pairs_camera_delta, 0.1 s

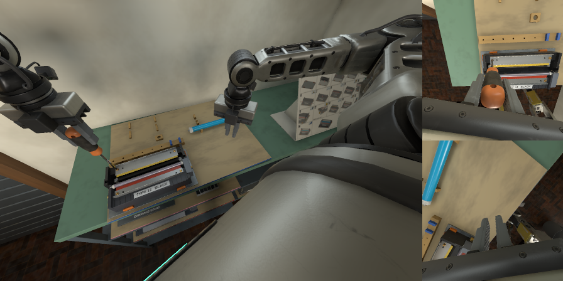R 67 -28 472, -1 62 78, 93 30 -23, 13. L -323 -2 358, 0 61 79, 99 -10 7, 33. Base. Head -38 51. Camera 500, 0 -63 -78

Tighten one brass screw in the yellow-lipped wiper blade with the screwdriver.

R: position x=-1 y=+0 z=+0 | L: position x=-1 y=+2 z=+2 rotation rx=-0.1 ry=+0.2 rz=+0.4 grip=-33
